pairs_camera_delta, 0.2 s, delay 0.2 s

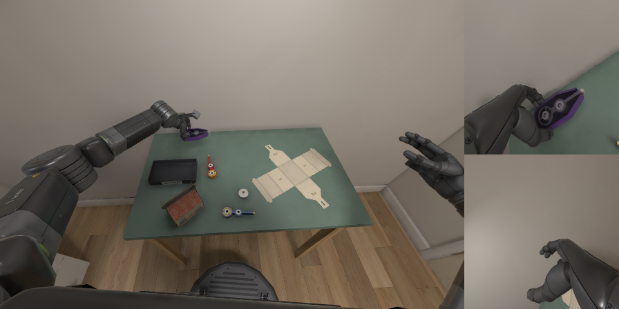R 449 -21 458, -78 -57 26, 58 -50 64, 76, tips 15 2 125, 23 93 126, 6 94 125, -10 40 66, -21 39 59. L -207 -98 819, 5 61 79, 5 79 -61, 51, tips 15 -14 124, 24 -80 125, 6 -80 125, -10 -41 57, -21 -41 52. Base. Head 3 50. Camera 1452, 0 -64 -77

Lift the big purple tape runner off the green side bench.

R: position x=-83 y=-15 z=+90 rotation rx=+6.4 ry=-11.0 rz=-10.7 grip=+1 thumb thumb_x=+0 thumb_y=-2 thumb_z=+0 index index_x=+0 index_y=+0 index_z=+0 middle middle_x=+1 middle_y=-1 middle_z=+0 ring ring_x=+0 ring_y=+0 ring_z=+1 little little_x=+0 little_y=+0 little_z=+1 | L: position x=+108 y=-1 z=-61 rotation rx=+0.1 ry=+14.3 rz=-10.1 grip=-15 thumb thumb_x=+5 thumb_y=-52 thumb_z=-20 index index_x=-2 index_y=+27 index_z=-6 middle middle_x=-1 middle_y=+28 middle_z=-9 ring ring_x=-1 ring_y=-1 ring_z=-1 little little_x=+0 little_y=+0 little_z=+0 | base forward=+0 left=+0 turn_left=+0.0
